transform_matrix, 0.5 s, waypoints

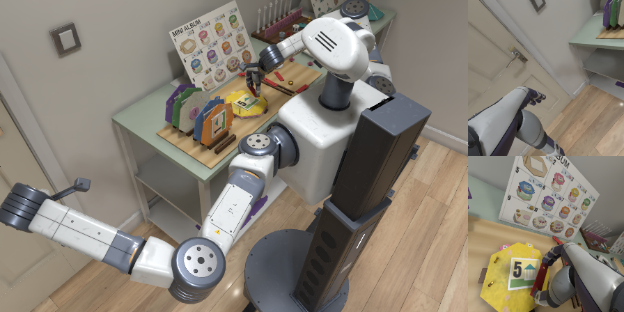R 529 -132 95, 0 -1 -100, 96 -27 0, 57, tips 14 9 124, 24 80 126, 7 83 125, -10 42 57, -22 42 51. L 229 703 223, 0 0 -100, -100 0 0, 96, tips 15 12 123, 21 -106 124, 4 -106 125, -13 -107 122, -28 -104 102. Base. Camera -374 631 925, 55 -41 -72, -58 -81 1
right matrix: 0.267 0.964 0.000 0.529 0.964 -0.267 -0.006 -0.132 -0.005 0.002 -1.000 0.095; gripper: 0.057; thumb: 0.014 0.009 0.124; index: 0.024 0.080 0.126; middle: 0.007 0.083 0.125; ring: -0.010 0.042 0.057; little: -0.022 0.042 0.051
left matrix: 0.001 -1.000 -0.001 0.229 -1.000 -0.001 0.000 0.703 0.000 0.001 -1.000 0.223; gripper: 0.096; thumb: 0.015 0.012 0.123; index: 0.021 -0.106 0.124; middle: 0.004 -0.106 0.125; ring: -0.013 -0.107 0.122; little: -0.028 -0.104 0.102
base: 0.000 0.000 0.000

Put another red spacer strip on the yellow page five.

right matrix: -0.250 0.968 0.000 0.524 0.968 0.250 0.004 -0.038 0.004 0.001 -1.000 0.099; gripper: 0.043; thumb: 0.016 0.024 0.123; index: 0.023 0.072 0.125; middle: 0.006 0.076 0.124; ring: -0.011 0.042 0.056; little: -0.021 0.041 0.052
left matrix: 0.000 -1.000 0.000 0.229 -1.000 0.000 0.000 0.703 0.000 0.000 -1.000 0.223
